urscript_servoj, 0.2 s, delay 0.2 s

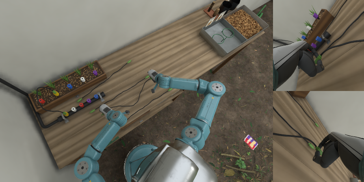R joints 60 86 -63 118 41 -65 57, 475 -476 62, 1 -23 -97, 96 -27 7, 2, tips 18 35 105, 18 58 107, 7 45 62. L joints 83 -2 -87 83 27 -95 73, 547 -53 53, 14 23 -96, -99 8 -12, 3, tips 18 -34 105, 18 -58 107, 6 -46 62. Torso joints 267. Base. Camera 286 11 1047, 19 -31 -93, -75 -66 7
servoj([1.0517, 1.5027, -1.0973, 2.0619, 0.7101, -1.1276, 0.9903]) # right
rq_move(250) # right
set_thumb([0.018, 0.035, 0.105]) # right
set_index([0.018, 0.058, 0.107]) # right
set_middle([0.007, 0.045, 0.062]) # right
servoj([1.4460, -0.0425, -1.5195, 1.4507, 0.4778, -1.6644, 1.2794]) # left
rq_move(248) # left
set_thumb([0.018, -0.034, 0.105]) # left
set_index([0.018, -0.058, 0.107]) # left
set_middle([0.006, -0.046, 0.062]) # left
set_torso([0.267])
set_base([0.000, 0.000, 0.0000])

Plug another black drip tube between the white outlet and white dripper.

servoj([1.1067, 1.3404, -1.0356, 1.9701, 0.7365, -1.1604, 1.0819]) # right
rq_move(255) # right
set_thumb([0.018, 0.042, 0.101]) # right
set_index([0.020, 0.047, 0.101]) # right
servoj([1.4178, 0.0237, -1.4800, 1.4961, 0.3922, -1.6158, 1.4299]) # left
rq_move(255) # left
set_thumb([0.019, -0.042, 0.102]) # left
set_index([0.020, -0.048, 0.101]) # left
set_middle([0.006, -0.045, 0.062]) # left
set_base([0.000, 0.000, 0.0001])
